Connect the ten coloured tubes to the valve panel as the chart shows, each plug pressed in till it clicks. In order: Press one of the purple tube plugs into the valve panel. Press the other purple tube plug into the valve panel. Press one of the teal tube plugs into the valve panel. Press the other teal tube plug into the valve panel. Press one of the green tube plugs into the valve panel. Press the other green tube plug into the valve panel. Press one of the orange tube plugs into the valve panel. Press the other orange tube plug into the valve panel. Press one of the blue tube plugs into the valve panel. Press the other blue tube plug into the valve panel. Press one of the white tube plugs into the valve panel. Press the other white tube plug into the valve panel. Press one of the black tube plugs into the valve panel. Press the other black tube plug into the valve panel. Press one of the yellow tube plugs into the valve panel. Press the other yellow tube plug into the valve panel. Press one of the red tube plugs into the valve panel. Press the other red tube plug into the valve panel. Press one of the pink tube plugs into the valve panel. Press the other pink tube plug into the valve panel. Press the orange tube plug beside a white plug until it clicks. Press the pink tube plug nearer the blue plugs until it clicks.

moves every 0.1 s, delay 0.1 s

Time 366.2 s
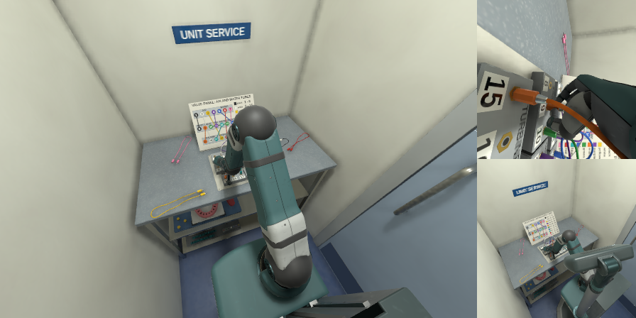C547 R478673400527574561410496544001t517534607i519556609m507545563e506554322 E481547

hold
hold
Rt502517490i504482488
R500498501t501506497i501493497
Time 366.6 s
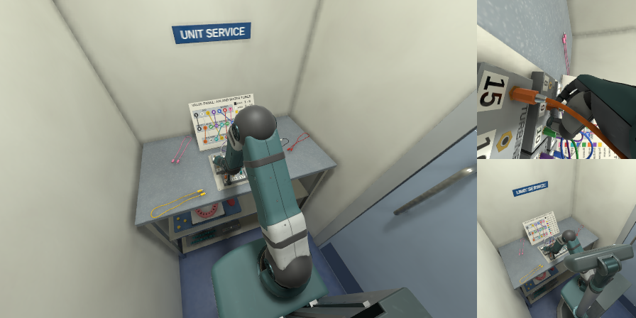C547 R478673400527574561410497544001t518534607i519555609m507545563e506554321 E481547

Rt500499500i500501500
Rt500496501i500503500
Rt500494501i500505500
R500499500t499491499i499511498m500499505
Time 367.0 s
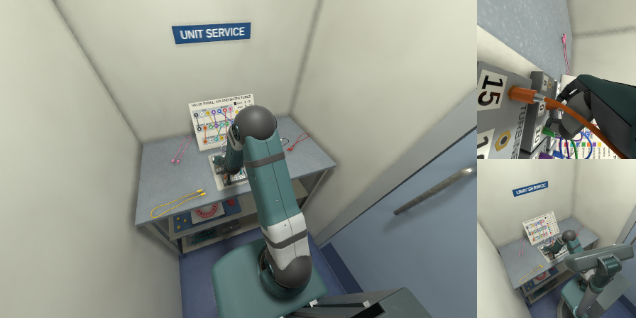C547 R478673401527574561410496544005t518532607i519558609m507545563e506554321 E481547

Rt499494499i499509499m500499506
Rt499500499i499505499m500500506
Rt500503500m500500506
Rm500500506
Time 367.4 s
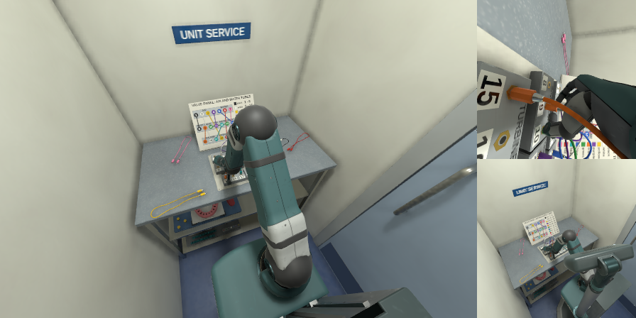C547 R478673401527574561410496544014t517526607i518566608m507544569e506554321 E481547

Rm499499506
Rm499500505
Rm499500504
hold
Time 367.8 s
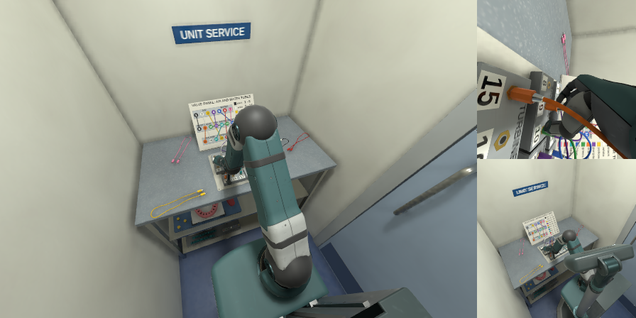C547 R478673400527574561410496544011t517528607i517566608m506543574e506554321 E481547

Rm500501503
R500499499
R497491492500499500500
R493479485500498500500m500501501
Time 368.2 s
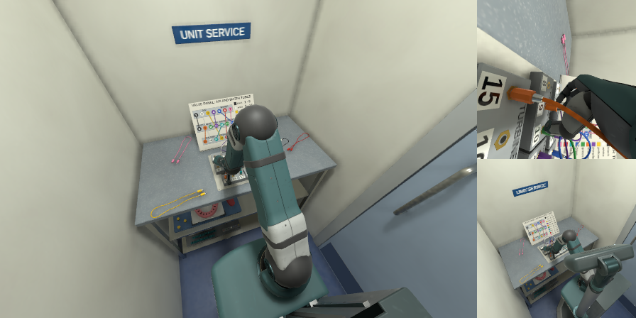C547 R478672400527574561410496544012t517528607i517566608m506543576e507553321 E481547

R492464483500497500500m500500499
R493453485m500500498
R497444492499499500500m500500498
R502439500
